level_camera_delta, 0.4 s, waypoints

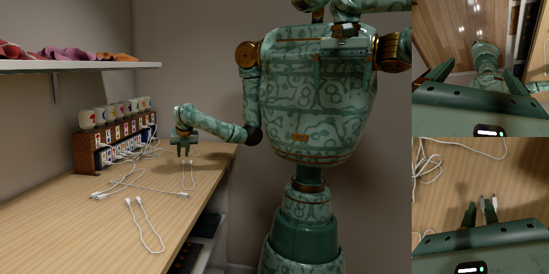R -95 363 1269, -9 87 49, 99 0 17, 21. L 355 54 846, 0 100 0, -83 0 56, 110. Base. Camera 412, 0 22 97, 100 0 0

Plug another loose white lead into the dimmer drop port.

R503510503500513499500 L500500500 B500500500
